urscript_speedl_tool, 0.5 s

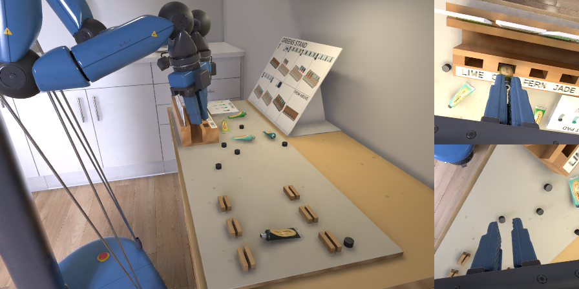R -52 246 680, 16 99 6, 52 -14 84, 19. L -55 267 888, 1 100 -1, -22 1 98, 8. Base. Camera 387, -1 43 90, 100 3 0

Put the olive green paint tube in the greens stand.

speedl(in_tool([-0.001, 0.000, -0.001, 0.00, 0.00, 0.00]), a=5) # right
rq_move(205) # right
speedl(in_tool([0.000, -0.001, 0.038, -0.01, 0.00, 0.00]), a=5) # left
rq_move(255) # left
set_base([0.000, 0.000, 0.000])
